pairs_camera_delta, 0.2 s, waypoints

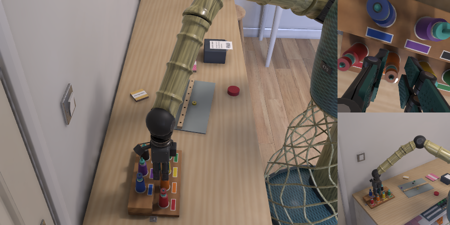R -25 198 1250, 0 74 67, 6 -67 74, 28. Base. Camera 1080, 0 -75 -67

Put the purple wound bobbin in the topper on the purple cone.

position x=+0 y=-27 z=-10 rotation rx=+0.0 ry=+0.0 rz=+0.1 | base forward=+0 left=+0 turn_left=+0.0
